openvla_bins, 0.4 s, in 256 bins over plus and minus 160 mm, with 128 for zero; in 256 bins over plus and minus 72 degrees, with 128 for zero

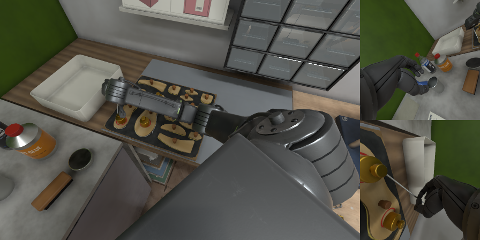R -259 -118 686, 15 -16 98, -98 -16 12, 0, tips 14 33 91, 16 44 92, 6 37 59, -8 34 53, -18 33 48. L -483 196 250, -14 27 95, 40 90 -19, 30, tips 13 -18 105, 20 -61 106, 6 -61 106, -8 -34 55, -18 -33 50. Base. Head -40 56. Camera 600, 0 -56 -83

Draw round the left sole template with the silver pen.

121 100 147 128 124 111 0 128 128 128 128 128 128 128 128 128 128 128 128 128 128 128 128 128 128 128 128 128 96 128 128 128 128 128 128 128 128 128 128 128 128 128 128 128 128 128 128 128 128
